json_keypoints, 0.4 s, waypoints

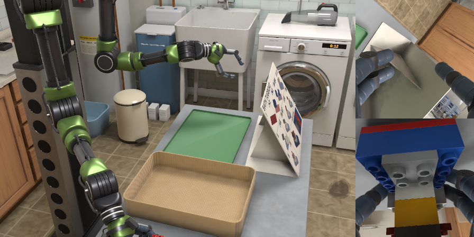R 529 -529 830, 62 12 -77, -18 98 0, 58, tips 0 -37 145, 12 38 147, -12 38 147. L 563 373 1023, 73 23 -64, 44 56 70, 50, tips 0 34 145, 12 -33 147, -12 -33 147. Base. Camera 871 -1201 1676, -30 82 -49, 94 33 -3
{"right": {"points": [453.9, -542.7, 922.4, 535.8, -566.9, 829.5, 521.5, -490.5, 829.5], "thumb": [0.0, -36.9, 144.9], "index": [11.5, 37.9, 146.6], "middle": [-11.5, 37.8, 146.6]}, "left": {"points": [475.1, 344.9, 1100.3, 578.2, 391.9, 1047.7, 547.3, 353.3, 998.7], "thumb": [0.0, 33.8, 145.3], "index": [11.5, -33.0, 146.9], "middle": [-11.5, -32.9, 146.7]}, "base": [0.0, 0.0, 0.000]}

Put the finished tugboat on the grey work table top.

{"right": {"points": [453.5, -542.6, 916.8, 534.0, -559.6, 823.9, 522.5, -497.9, 823.9], "thumb": [0.0, -17.0, 140.9], "index": [11.5, 19.9, 143.6], "middle": [-11.5, 19.9, 143.6]}, "left": {"points": [475.0, 345.2, 1100.4, 578.0, 392.0, 1047.5, 547.3, 353.6, 998.9], "thumb": [0.0, 33.8, 145.9], "index": [11.5, -32.7, 147.0], "middle": [-11.5, -33.0, 146.6]}, "base": [0.1, 0.1, 0.000]}
